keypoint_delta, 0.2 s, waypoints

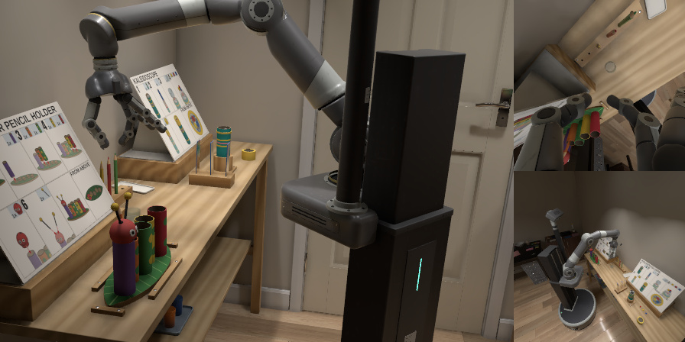R -353 376 1456, 9 100 -4, 81 -4 59, 26, tips 0 -26 176, 30 125 157, 0 23 178, -30 125 157. Base. Camera 612, 1 29 96, 100 -4 0

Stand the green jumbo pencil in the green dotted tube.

R490500552497500512492501503t500500500i500500500m500500500r500500500 B500500500
